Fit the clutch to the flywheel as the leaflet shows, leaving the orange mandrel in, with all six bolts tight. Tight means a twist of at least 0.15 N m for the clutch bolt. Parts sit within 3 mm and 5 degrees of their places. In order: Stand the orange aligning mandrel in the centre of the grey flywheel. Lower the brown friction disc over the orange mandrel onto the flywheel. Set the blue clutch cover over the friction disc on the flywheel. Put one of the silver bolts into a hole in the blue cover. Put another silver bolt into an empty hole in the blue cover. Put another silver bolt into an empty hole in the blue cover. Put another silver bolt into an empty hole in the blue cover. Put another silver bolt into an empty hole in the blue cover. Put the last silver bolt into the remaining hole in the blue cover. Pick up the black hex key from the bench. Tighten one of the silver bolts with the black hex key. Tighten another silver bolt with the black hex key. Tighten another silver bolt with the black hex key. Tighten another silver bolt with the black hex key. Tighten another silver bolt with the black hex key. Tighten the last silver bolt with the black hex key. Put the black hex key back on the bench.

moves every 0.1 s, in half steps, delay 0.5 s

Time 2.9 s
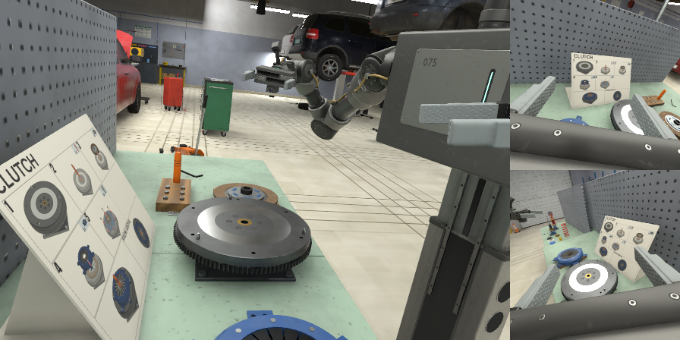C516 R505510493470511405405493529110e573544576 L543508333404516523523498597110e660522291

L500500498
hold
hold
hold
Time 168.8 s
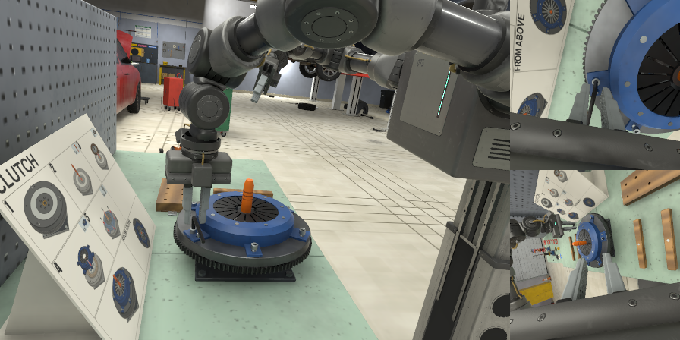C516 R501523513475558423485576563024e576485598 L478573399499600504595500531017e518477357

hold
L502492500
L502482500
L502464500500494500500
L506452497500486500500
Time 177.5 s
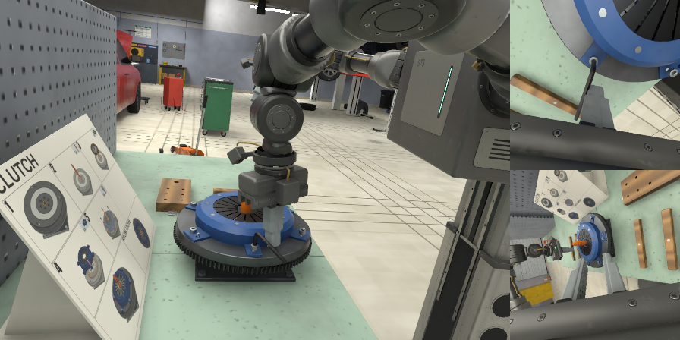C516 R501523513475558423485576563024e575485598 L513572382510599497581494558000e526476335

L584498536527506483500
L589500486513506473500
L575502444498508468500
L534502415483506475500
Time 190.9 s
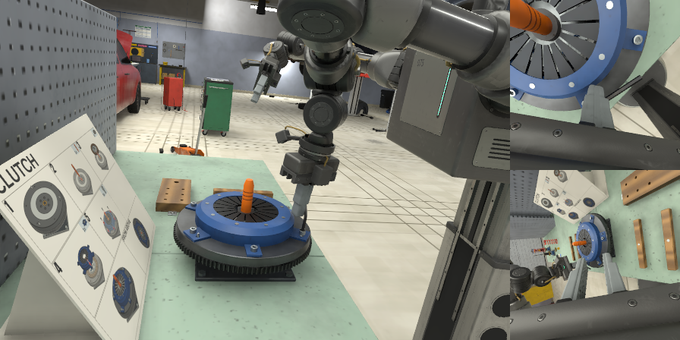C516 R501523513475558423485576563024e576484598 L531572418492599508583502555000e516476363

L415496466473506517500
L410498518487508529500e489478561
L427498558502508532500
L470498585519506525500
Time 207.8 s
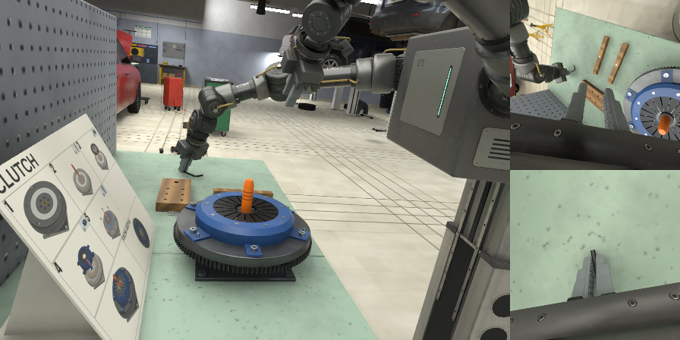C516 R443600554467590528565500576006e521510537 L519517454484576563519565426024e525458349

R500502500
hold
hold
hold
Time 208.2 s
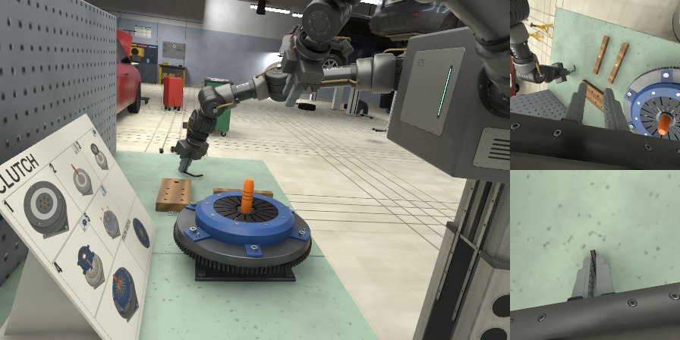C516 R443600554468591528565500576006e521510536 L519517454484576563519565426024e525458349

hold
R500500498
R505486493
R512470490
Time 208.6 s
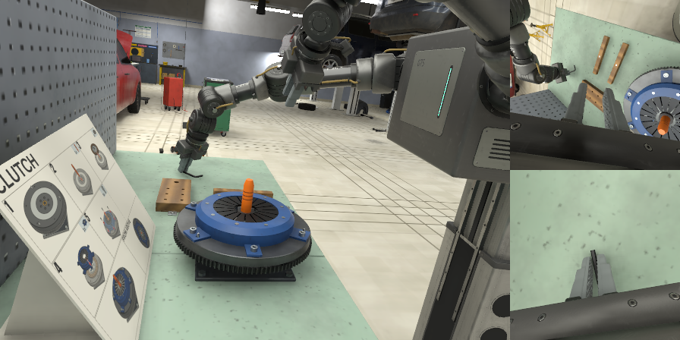C516 R443600554468591528565499576016e521511536 L519517454484576563519565426024e526458349

R525448490
R541438491
R554430492
R558434494
R550446495
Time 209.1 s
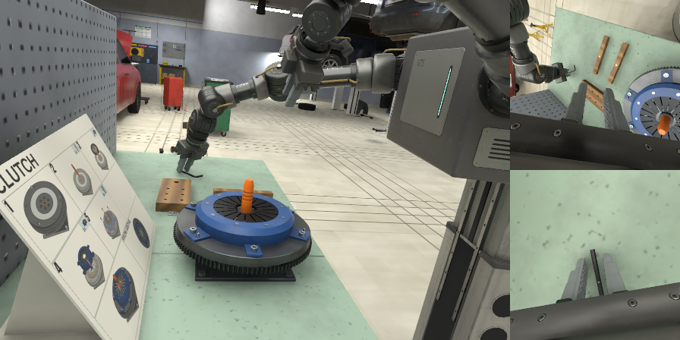C516 R444599553468591528565499576024e521509537 L519517454484576563519565426024e526458349

R536462498500500500500
R520480498
hold
hold
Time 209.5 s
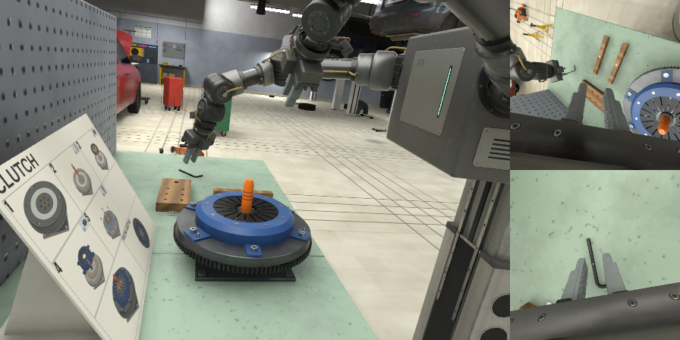C516 R451588551468590528565499576024e525498550 L519517454484576563519565426024e526458349

hold
hold
hold
hold
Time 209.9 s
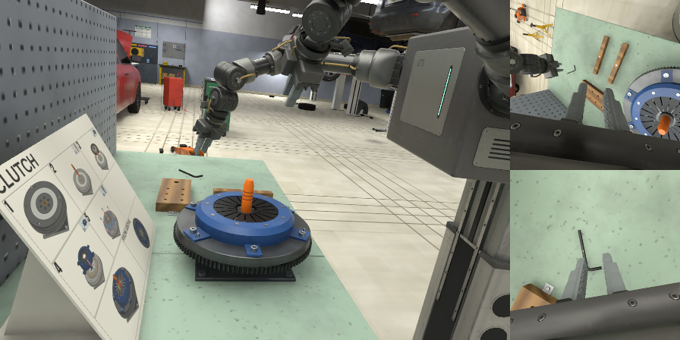C516 R459579550467590528565500576024e529491558 L519517454484576563519565426024e526458349

hold
hold
hold
hold
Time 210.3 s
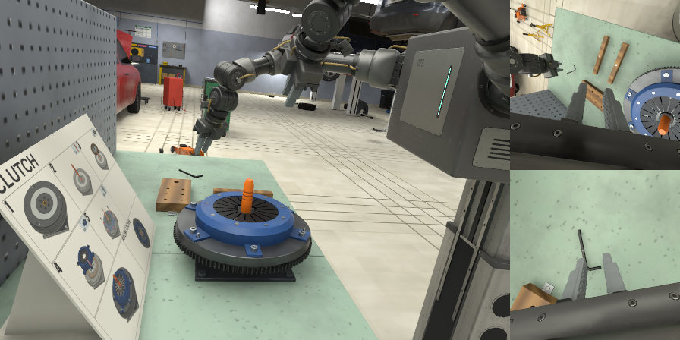C516 R459579550468590528565500576024e529491558 L519517454484576563519565426024e526458349

hold
hold
hold
hold
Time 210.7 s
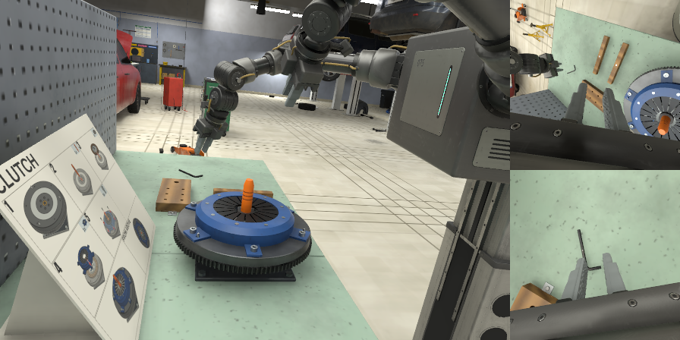C516 R459579550468590528565500576024e529491558 L519517454484576563519565426024e525458349

hold
hold
hold
hold
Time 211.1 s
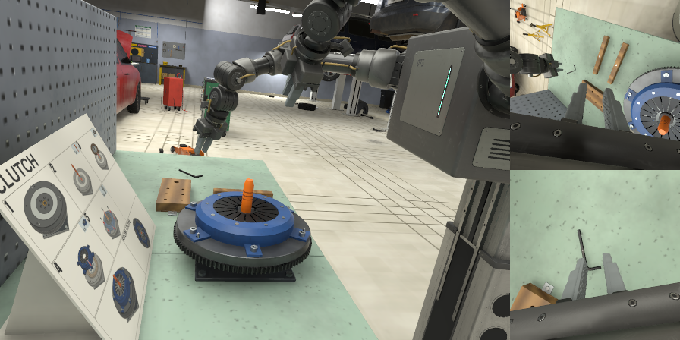C516 R459579550468590528565500576024e529491558 L519517454484576563519565426024e525458349

done
